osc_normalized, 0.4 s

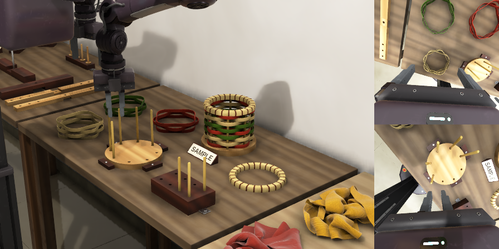R 276 -31 172, 1 0 -100, 88 -48 1, 22. L 373 286 237, 0 0 -100, 26 -97 0, 110. Base. Camera -565 -1444 821, 56 73 -39, 79 -61 -1

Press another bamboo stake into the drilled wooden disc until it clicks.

[0.016, -0.583, 0.012, 0.005, -0.003, -0.099, 0.60, 0.001, -0.005, 0.001, 0.000, 0.000, 0.000, -1.00, 0.000, 0.000, 0.000]
